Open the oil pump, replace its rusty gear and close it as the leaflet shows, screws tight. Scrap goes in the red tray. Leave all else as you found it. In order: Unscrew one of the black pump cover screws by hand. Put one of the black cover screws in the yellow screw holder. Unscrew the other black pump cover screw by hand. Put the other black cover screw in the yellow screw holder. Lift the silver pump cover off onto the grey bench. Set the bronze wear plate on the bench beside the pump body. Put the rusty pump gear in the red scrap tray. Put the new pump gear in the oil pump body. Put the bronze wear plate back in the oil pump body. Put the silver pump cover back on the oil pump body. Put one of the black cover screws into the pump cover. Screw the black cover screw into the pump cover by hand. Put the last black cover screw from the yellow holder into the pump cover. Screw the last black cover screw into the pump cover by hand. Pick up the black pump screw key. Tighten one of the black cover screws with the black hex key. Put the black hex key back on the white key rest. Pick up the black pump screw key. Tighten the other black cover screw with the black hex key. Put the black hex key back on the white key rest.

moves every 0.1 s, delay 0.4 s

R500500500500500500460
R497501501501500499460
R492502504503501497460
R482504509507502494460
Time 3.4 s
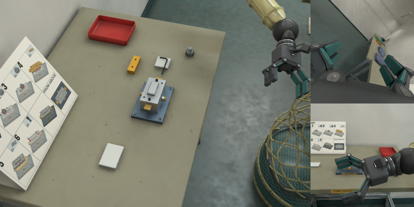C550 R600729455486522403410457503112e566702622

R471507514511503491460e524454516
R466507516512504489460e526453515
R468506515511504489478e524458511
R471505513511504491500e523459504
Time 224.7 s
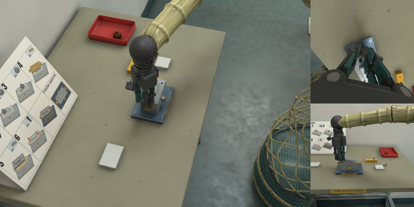C550 R488761473501600500434500575022e565685562

R510499501500444500500
R508500503500452500486
R501500501500491500500
R495501498500533499500
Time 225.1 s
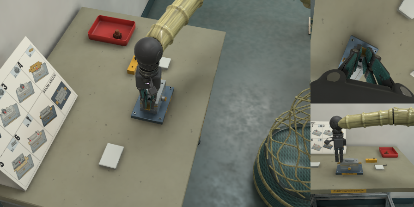C550 R492762471500600500400500499014e564689566

R491501498500553499500
R490501499500557500500e505490485
R491501502500557501500
R491501504501557501500
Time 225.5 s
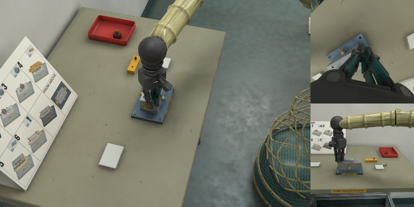C550 R493761472499600500407500463008e562691570

R492501506501556501500
R493501508500556501500
R495501506500541501500
R498501503501518500500
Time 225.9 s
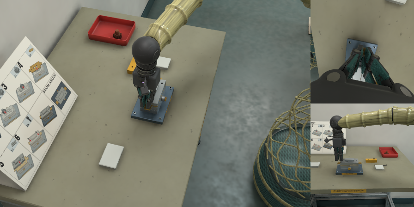C550 R489761472501600500411501545008e564688564

R499501501501504500500
hold
R500501500500500501514
R501501498500485501500
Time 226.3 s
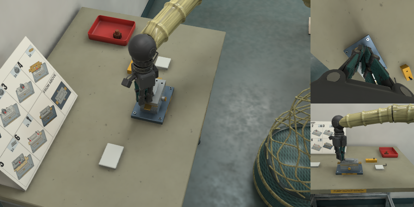C550 R487761474501600499459501591008e566685563

R504501494500462500500e498505501
R506500493500448500492
R508499494500444500500
R510499496500443500500
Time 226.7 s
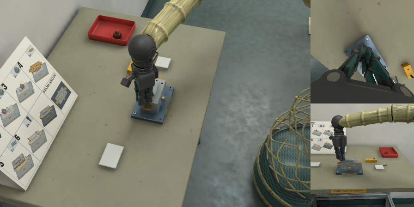C550 R487761474501600500458500591018e566684562

R510500498500444500500
R510500499500444500500
R510499501500444500500e497505512
R508500502500458499486
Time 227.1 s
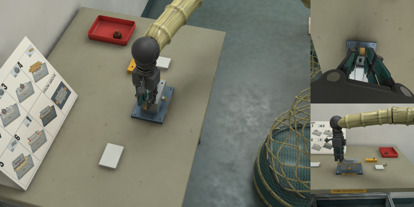C550 R490761472500600500407500537022e564687564

R500500500500500499500
R494501498500538500500
R491501498500555500500
R490501500500557500500
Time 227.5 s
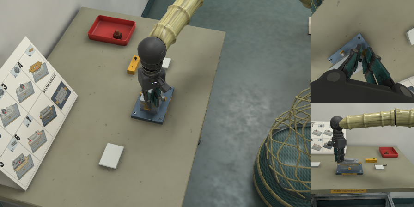C550 R494761472499600500410499456011e563691569

R491501502500556500500
R491501504500556501500e505489491
R492501506501556501500e507487492
R494501507501553501513e506488494
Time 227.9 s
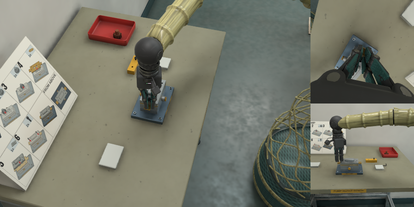C550 R491761471501600500400501509009e563690567

R498500503501518501500
R503500497501473501504
R506500494500450501500
R508500494500444500500
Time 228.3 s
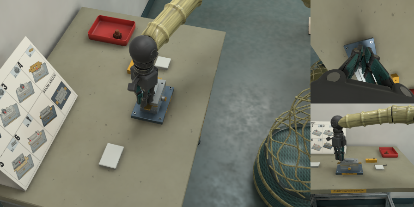C550 R487761473501600500440501580009e565686563

R510499496501444500500
R511500497500444500500
R510500500500443500500e497505511
R509500503500444500500
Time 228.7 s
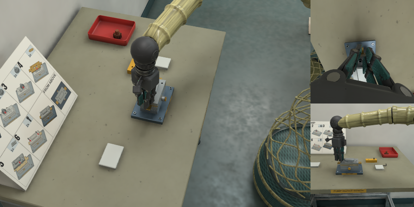C550 R489762472500600500415500552014e565687564

R506499502500465499486
R499500499500510499500
R492501497500544500500
R491501498500556500500
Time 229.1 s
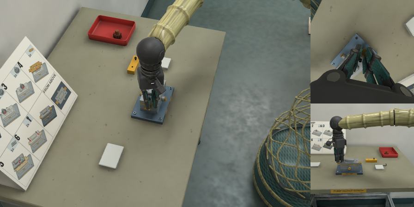C550 R493762472499600500405500469014e563690568

R490501500500557500500
R491501503500557500500e505489489
R491501505500557501500
R493501507501556501500
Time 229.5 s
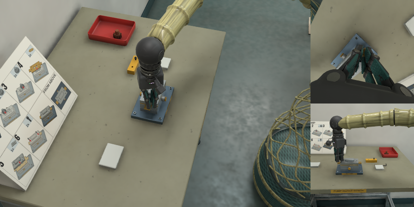C550 R492761471500600500400500491008e563690568

R494501507501548501514
R499501502501509501500
R504501496501468501506
R507501493501447500500
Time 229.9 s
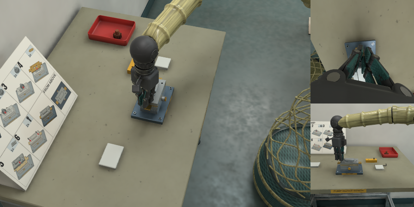C550 R488761473501600499428501569008e565687563

R508499494500444500500
R510499496500443500500e497506508
R510500498500444500500e497505509
R510500500500444500500
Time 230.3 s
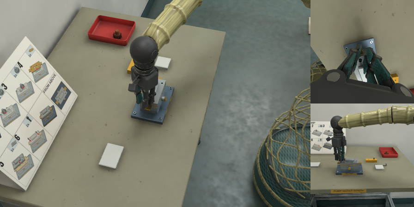C550 R488762472500600500425500566015e565686563

R510499503500444500486
R505500502500474499500
R497500499500519499500
R492500497500548500500
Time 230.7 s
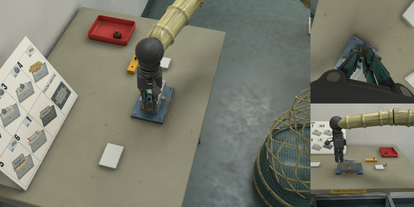C550 R492762471500600500401500486014e563689566

R491500499500556500500
R491501501500557500500e505490487
R491501503500557500500
R492501505501556501500
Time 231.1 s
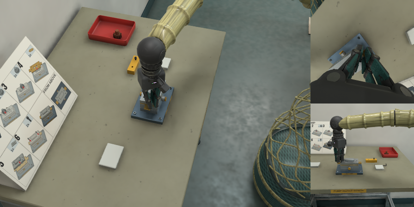C550 R493762471500600500403500474009e562691569

R493501507501556501500
R495500507501549501500
R497500505501528501500
hold
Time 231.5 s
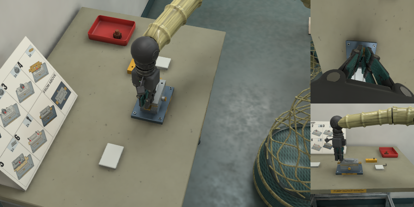C550 R489762472501600499417501556009e564688564

R500500500500501500500
hold
R501500499500493500513
R503500496500472500500
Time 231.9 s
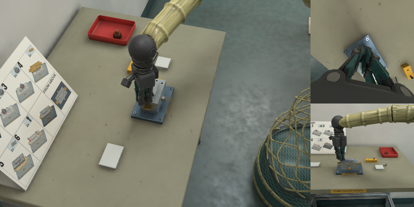C550 R487762474500600500460500592009e566685563

R505500493500452500505e497507502
R507501494500445500500
R509499495500444500500
R510499497500444500500
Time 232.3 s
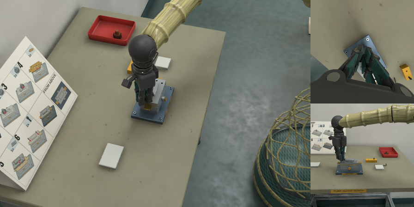C550 R487761474500600500452500588014e566685562

R510500498500444500500
R510500500500444500500
R510500503500447499486
R504501501500482499500
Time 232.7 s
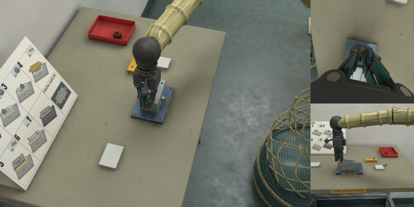C550 R490761472500600500403500524014e564688565

R496501498500527500500e503494491
R492501498500551500500e504490485
R490501499500557500500
R490501502500557500500
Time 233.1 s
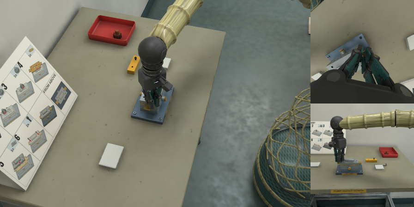C550 R494761472500600500413500450008e562692570

R491501504500557500500
R492501506501557501500
R493501507501557501500e506487493
R496501505501536501514
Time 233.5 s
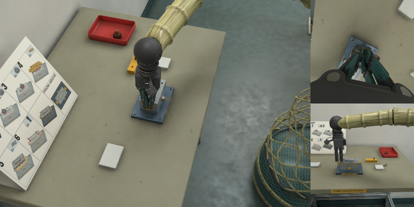C550 R490761471501600500402501520008e563689566

R501501499501491501500
R505501495501457500503
R508500494500445500500
R509500495500444500500
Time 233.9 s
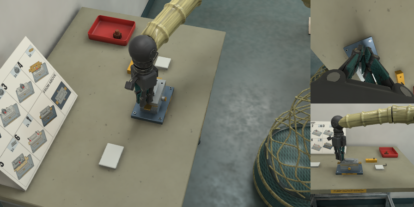C550 R487762474501600499448501585008e565686563

R510499497500444500500
R510499499500444500500e497505510
R510500502500444500500e498503511
R509500502500451500486e497506511
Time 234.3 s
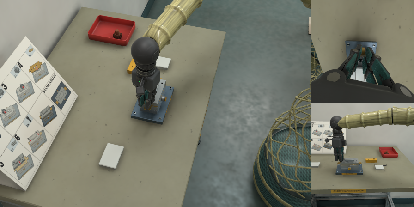C550 R490762472500600500409500540014e564688564

R501500500500491500500
R495500498500534499500
R491500498500553500500
R490501500500556500500
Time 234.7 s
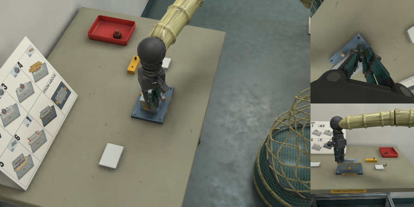C550 R494762472500600500409500459013e563690569

R491501502500557500500
R491501504500557501500e505489491
R492501506501556501500e506488492
R494501508501556501513e506487494
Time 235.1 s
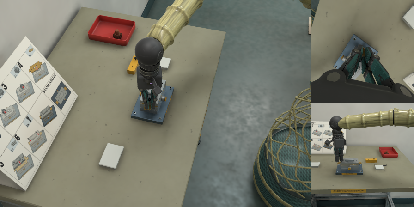C550 R491762471500600500400500504009e563690567

R497500504501527500500
R502500498501481501500
R506500494500453501495
R508500494500445500500
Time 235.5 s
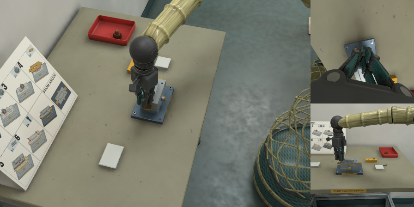C550 R488762473501600500437501578009e565687563

R509500496500444500500
R510500497500444500500
R511499499501444500500e497506510
R510499502501444500500e497505511
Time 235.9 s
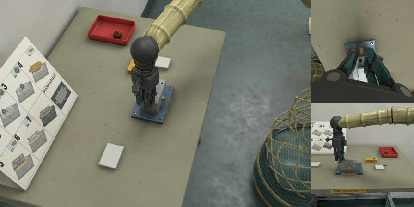C550 R489762472500600500417500555016e565687564

R507500502500458499486e498504509
R500501500500501499500
R493501498500539500500
R491501498500554500500
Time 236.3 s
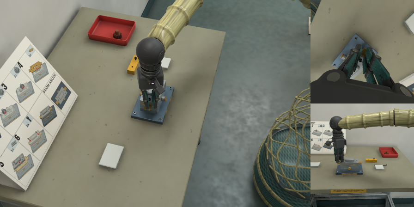C550 R493762471499600501404500474014e563691568

R490501500500557500500
R491501502500557501500
R491501504500557501500
R492501507500556501500e506487493
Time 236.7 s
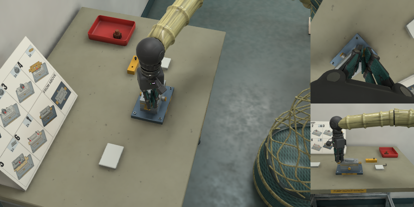C550 R492762471500600500401500487008e563691568

R494501508500555501500e506486495
R496501506501537501500
R498501503501515501500
R499501501501503500500
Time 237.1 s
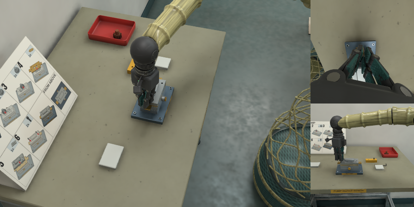C550 R488762473501600500425501566008e564688564

R500501500
hold
R500501500500498501514
R502501497500481501500
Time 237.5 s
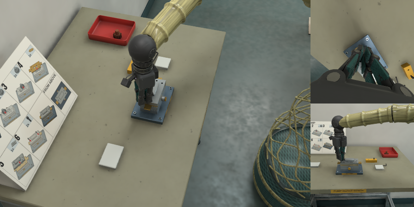C550 R487762474501600500461500592008e566684563

R505501494500458500503
R506500494500446500500
R508500494500444500500
R510499495500443500500
